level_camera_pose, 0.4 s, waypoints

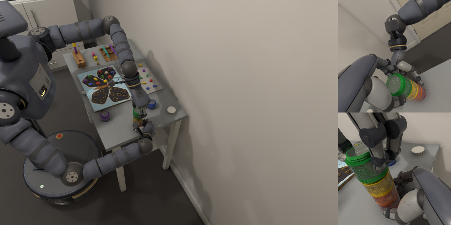R -46 999 657, -54 65 54, 71 0 70, 40, tips 16 16 124, 24 73 125, 6 71 125, -10 43 56, -22 42 51. L -55 887 663, 0 100 1, -58 -1 82, 41, tips 15 -16 124, 24 -73 125, 6 -73 125, -10 -43 55, -22 -42 51. Base. Camera 1021, 9 79 60, 99 -11 0
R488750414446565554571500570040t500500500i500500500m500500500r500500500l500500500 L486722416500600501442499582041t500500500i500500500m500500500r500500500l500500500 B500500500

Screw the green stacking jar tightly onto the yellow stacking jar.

R489750415433564538550500587025t503542485i497476492m500480492r500499500 L487723416500600500496500600027t503457485i498522494m499522492
